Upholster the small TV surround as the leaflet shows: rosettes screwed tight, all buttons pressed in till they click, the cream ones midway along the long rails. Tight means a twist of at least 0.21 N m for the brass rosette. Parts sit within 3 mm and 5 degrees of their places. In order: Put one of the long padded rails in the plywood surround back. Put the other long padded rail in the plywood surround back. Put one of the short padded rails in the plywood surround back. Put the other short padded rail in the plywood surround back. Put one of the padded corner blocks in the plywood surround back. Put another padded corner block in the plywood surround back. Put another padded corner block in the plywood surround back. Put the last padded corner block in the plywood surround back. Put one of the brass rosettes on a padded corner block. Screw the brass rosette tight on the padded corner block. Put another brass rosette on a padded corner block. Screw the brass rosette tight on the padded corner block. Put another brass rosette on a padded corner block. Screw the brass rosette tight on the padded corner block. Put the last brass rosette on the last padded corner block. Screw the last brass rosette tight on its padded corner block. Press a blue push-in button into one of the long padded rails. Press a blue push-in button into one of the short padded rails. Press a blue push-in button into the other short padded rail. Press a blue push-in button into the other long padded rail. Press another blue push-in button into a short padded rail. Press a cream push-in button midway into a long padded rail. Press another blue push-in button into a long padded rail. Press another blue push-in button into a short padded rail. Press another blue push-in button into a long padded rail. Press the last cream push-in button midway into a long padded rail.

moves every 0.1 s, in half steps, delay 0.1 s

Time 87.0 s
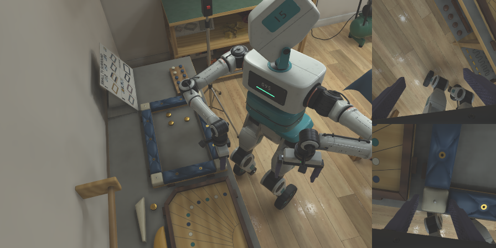C550 R512800436500600500478500598064e479737503 L585771395500600500402500519128e659714384

hold
hold
R498468504
R492438510500494500500
R468444538500470500500
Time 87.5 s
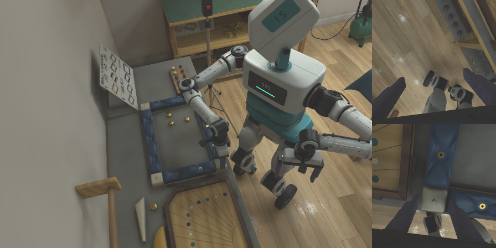C550 R511796436500600500478500598064e478734504 L585771395500600500402500519128e659714384

R440470570500444500482
R422482590500430500500
R417484596502426500500
R417486596502424500500
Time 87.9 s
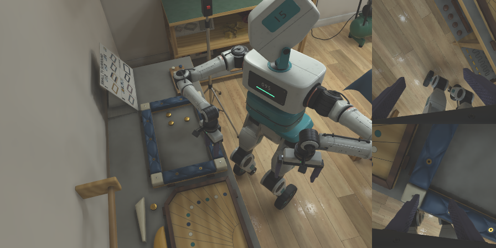C550 R498789452500600499439501579064e469731525 L585771395500600500402500519128e659714384

R417490596502422500500
R417496598500422500500
R417498598500424500500
R416502596502424502500
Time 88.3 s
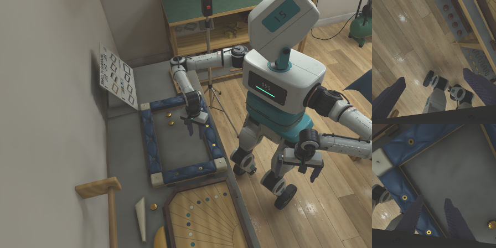C550 R479787474501600499405501532046e467730551 L585771395500600500402500519128e659714384

R417508596502422502500
R417512596502422502500
R417512596502424502500
R422514590502430500500
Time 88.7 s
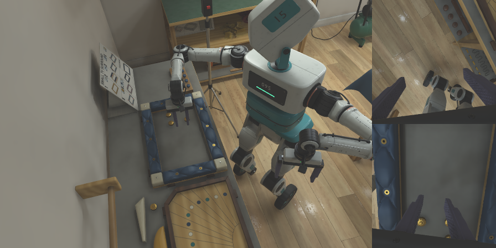C550 R461789496500600500403500475046e472729572 L585771395500600500402500519128e659714384

R430518580500436500500e524490554
R446536564500448502500e520494540
R462554544500464502500
R480564522502482502500
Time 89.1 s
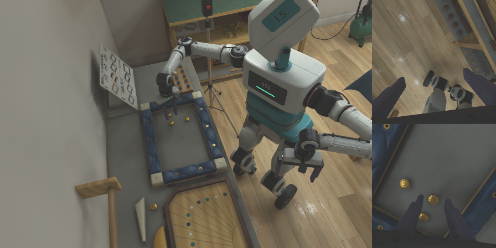C550 R448793511500600499421500439046e476728581 L585771395500600500402500519128e659714384

R492560506502494502500
R500538500
hold
hold
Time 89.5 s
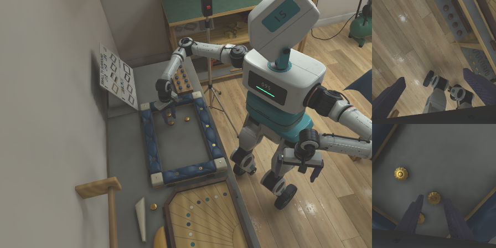C550 R446805514500600500426500432046e477730581 L585771395500600500402500519128e659714384

hold
R502514498
R502528498
R500530500
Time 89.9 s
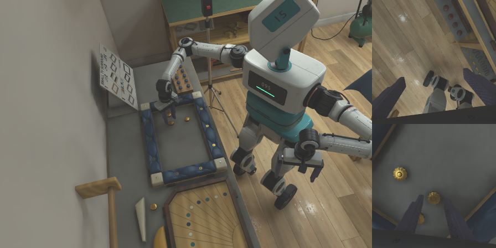C550 R446807513500600500426500432046e477731581 L585771395500600500402500519128e659714384

R498524500
R500514500
hold
hold
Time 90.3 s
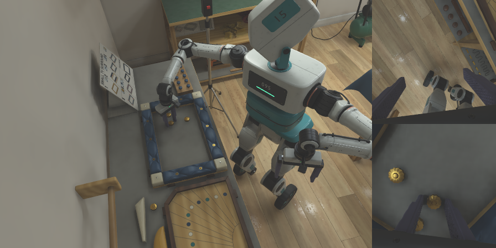C550 R446812513500600500426500432046e477732581 L585771395500600500402500519128e659714384

R500498500500500500460
R500498500500500500460
R500500500498500500460
hold
R500500500500500498490
